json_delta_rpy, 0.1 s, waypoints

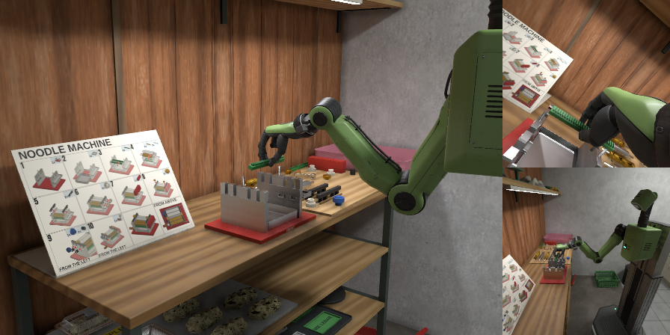R 595 -272 192, 37 -10 -92, 89 -26 38, 9, tips 14 35 124, 23 59 126, 6 60 125, -11 43 56. Base. Camera 93 965 469, 40 -89 -22, -91 -41 0

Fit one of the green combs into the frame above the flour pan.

{"arm": {"position": {"x": 0.3, "y": -1.0, "z": -25.2}, "rotation": {"roll": -0.1, "pitch": -0.3, "yaw": -0.2}, "grip": 0.00, "thumb": {"thumb_x": 1.4, "thumb_y": 14.9, "thumb_z": -4.9}, "index": {"index_x": -1.4, "index_y": -8.1, "index_z": -2.7}, "middle": {"middle_x": -0.3, "middle_y": -6.9, "middle_z": -2.9}, "ring": {"ring_x": 0.0, "ring_y": 0.0, "ring_z": -0.1}}}
